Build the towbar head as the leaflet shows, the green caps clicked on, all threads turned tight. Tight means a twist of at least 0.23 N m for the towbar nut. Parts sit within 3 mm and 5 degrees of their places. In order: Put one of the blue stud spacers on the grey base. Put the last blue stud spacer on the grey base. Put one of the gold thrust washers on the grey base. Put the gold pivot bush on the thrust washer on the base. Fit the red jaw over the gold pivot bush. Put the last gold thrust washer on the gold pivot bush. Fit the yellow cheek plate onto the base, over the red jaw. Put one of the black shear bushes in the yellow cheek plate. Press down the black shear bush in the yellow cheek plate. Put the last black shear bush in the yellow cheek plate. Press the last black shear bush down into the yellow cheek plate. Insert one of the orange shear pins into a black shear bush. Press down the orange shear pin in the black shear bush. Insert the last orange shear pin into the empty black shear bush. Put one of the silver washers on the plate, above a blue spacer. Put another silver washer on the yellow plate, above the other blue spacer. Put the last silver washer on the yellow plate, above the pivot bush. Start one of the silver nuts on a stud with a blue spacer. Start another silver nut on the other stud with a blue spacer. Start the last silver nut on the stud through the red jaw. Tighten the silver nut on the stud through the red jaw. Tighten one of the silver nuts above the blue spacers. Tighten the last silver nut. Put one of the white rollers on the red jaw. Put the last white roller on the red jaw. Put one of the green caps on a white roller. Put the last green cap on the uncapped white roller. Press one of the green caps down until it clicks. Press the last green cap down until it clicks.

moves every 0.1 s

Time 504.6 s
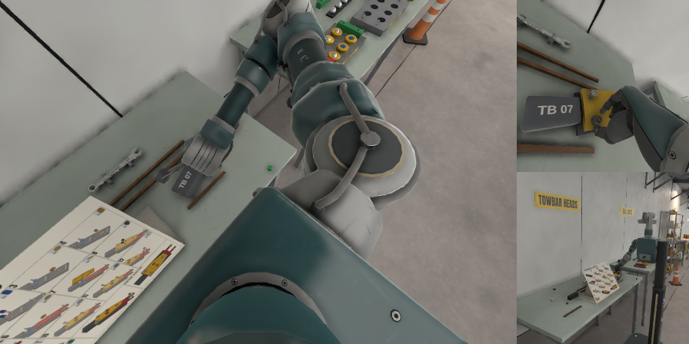C570 R458643317500600500447500585013t515527625i515567625m506544574r490540566l478539560e522563353 E451569

R500506498
R500504499
hold
hold
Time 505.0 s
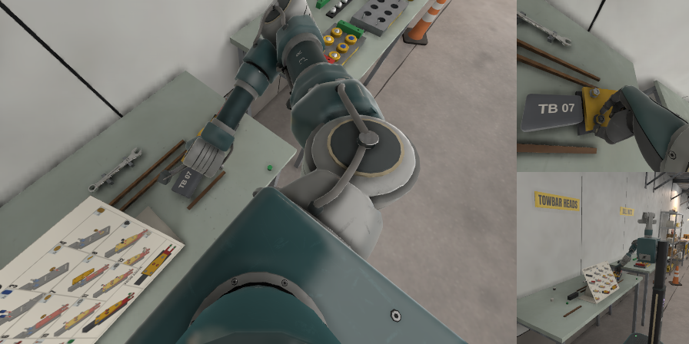C570 R458645317500600500447500585013t515527625i515567625m506544574r490540566l478539560e521564353 E451569

hold
Rt500507500i500496500
hold
Ri500496500
Rt500505500i500496500
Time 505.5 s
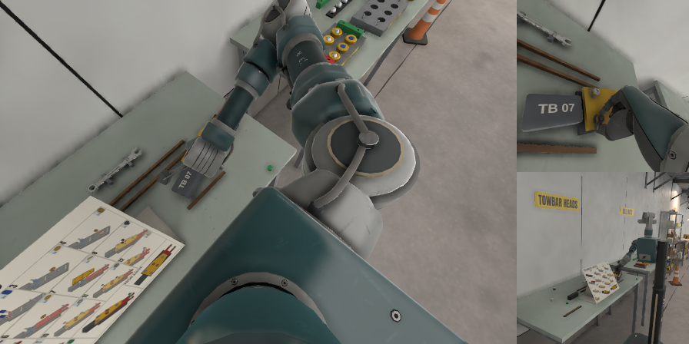C570 R458645316500600500447500585005t515533625i515563625m506544574r490540566l478539560e521564353 E451569

Rt500500499i500496500
Rt501505498i501496499
Rt501511496i501490497m500500498r500500498l501500498
Rt502517494i503485494m500500497r500500497
Rt502517494i503485494m500500497l501500497
Ri503485494m500500497r500500497
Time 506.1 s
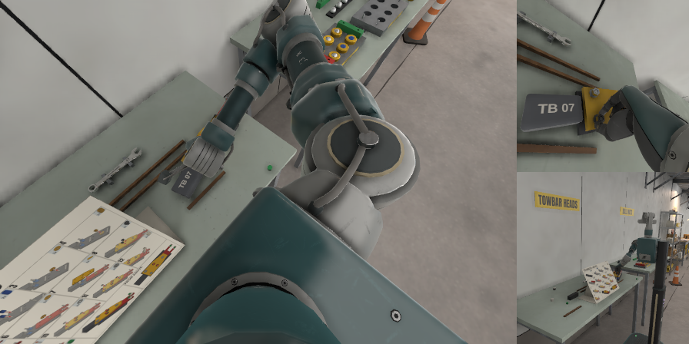C570 R458645317500600500447500585003t515535624i516561625m506544571r490540563l479540558e521564353 E451569

R500499498500512500500i502485495m500500497r500500497l500500498
R499499499500533500500m500500497l500500498
R499499498501549500500m500500497r500500497l500500498e460515490
R499500498501555500500e451500488
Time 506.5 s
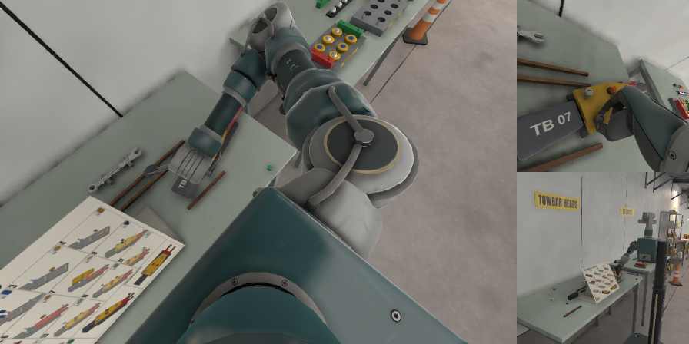C570 R458645316500600499485501599002t515535624i516561625m507544568r491540560l479540555e512569350 E451569

R499499498501556499500t502516495m500500497r500501497l500501498e451483489
R500499499500556499500e458475489
R500499499501557499500t503515495i502484494m500500497l500501498e470480491
R500499499501557500500r499501498l500501498e483488494
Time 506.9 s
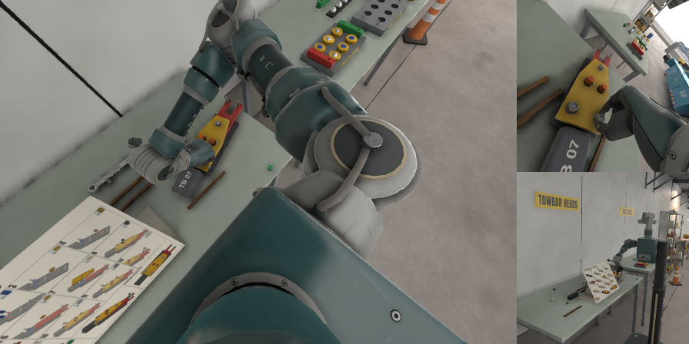C570 R458645317500600500561500579002t514535624i516562625m507544565r491541558l479541553e495562346 E451569

R500499499500556500500e496500498
R500499499500556500500m500501499r499501499
R501500498500556500500
R501500498500555500500
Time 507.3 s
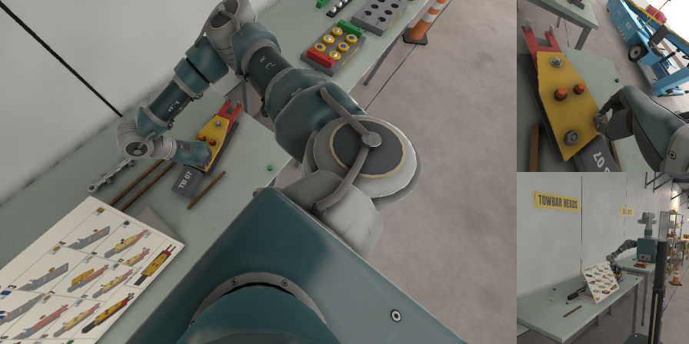C570 R458645317500600500600500509003t516535624i515562625m507545563r490542556l478541551e497564346 E451569

R501500498500555500500e523507508
R501500498500556500500
R501500498500556500500
R501500498500555500500e542510509
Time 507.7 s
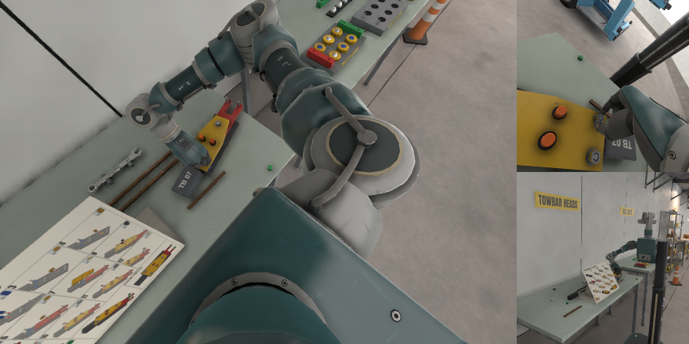C570 R458645317500600500575500434003t517535624i515561625m507545563r490542556l478541551e509567350 E451569

R501500498501555500500
R501500498501555500500
R501500497501556500500
R501500497501556500500
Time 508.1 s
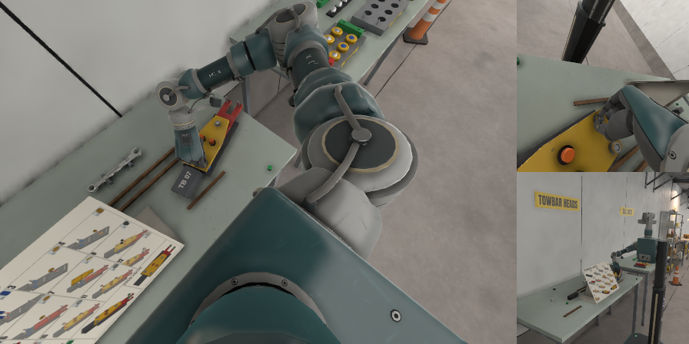C570 R458644317501600501504500400003t516534624i516561625m507545563r490542556l478541551e528568352 E451569

R501500497500554501500
R500500498500551501500
R500500497501543500500e531489498
R500500497501525500500
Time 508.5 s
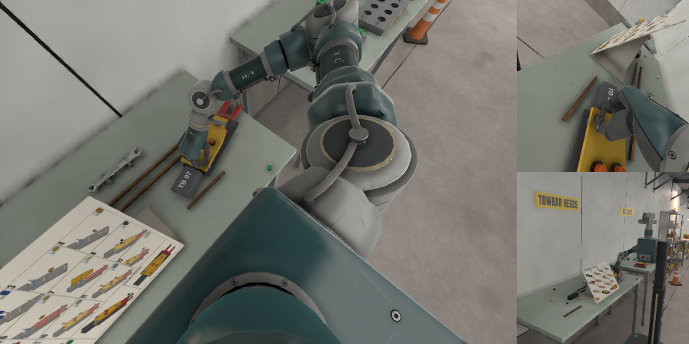C570 R458644317500600500436500423003t515534624i516561625m507545563r490542556l478541551e544565352 E451569

hold
hold
R500500498t501515495i502487496r500501500
R500500499500496500500t501507498i501494498
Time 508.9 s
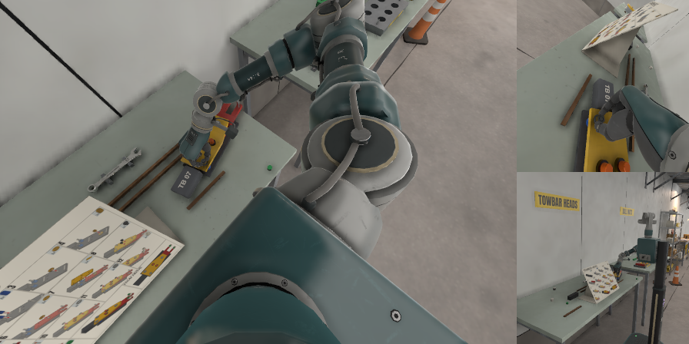C570 R458644317500600500430500428003t515534624i516561625m507545563r490542556l478541551e546564352 E451569

R500501499500478500500t500499500i500501500r500499500
R499501499500458500500r500499500
R499500499499448500500t499498500i500501500
R499499499499446500500t499498500i500501500
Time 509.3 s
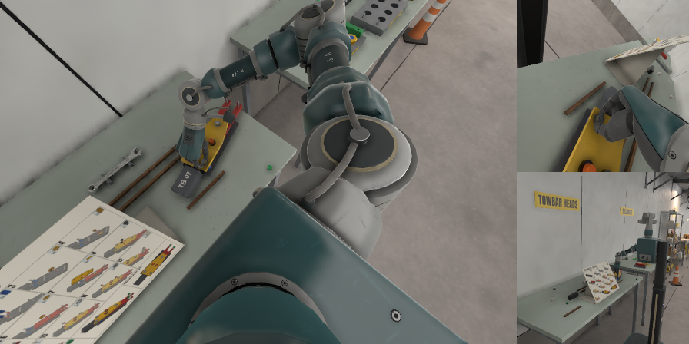C570 R458645317500600500472500404007t515532624i515563625m507545563r490541556l478541551e536567353 E451569

R500499499500445500500t499497500i500502500
R500499499500445500500i500502500
R500499499500446499500m500500501
R500499499500446499500t500498500m500499505r500499502l501498503
